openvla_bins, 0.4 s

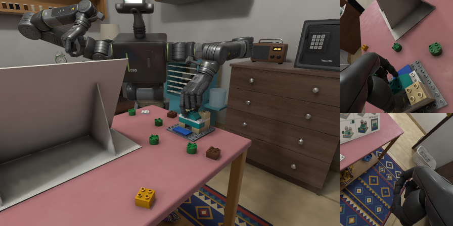R -409 -242 850, 0 93 36, -53 31 -79, 0, tips 17 41 104, 21 53 106, 6 44 66, -10 42 58, -22 41 53. L 74 -3 692, 1 94 35, 72 -25 65, 26, tips 15 -18 124, 15 -74 125, 7 -44 65, -10 -41 58, -22 -40 52. Base. Camera 317, 0 -93 -36

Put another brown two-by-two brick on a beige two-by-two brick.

128 128 128 128 128 128 0 127 128 129 128 129 128 128 128 125 128 129 125 128 129 127 128 121 126 128 128 128 72 128 126 128 128 129 128 128 129 132 128 128 131 128 128 131 128 128 128
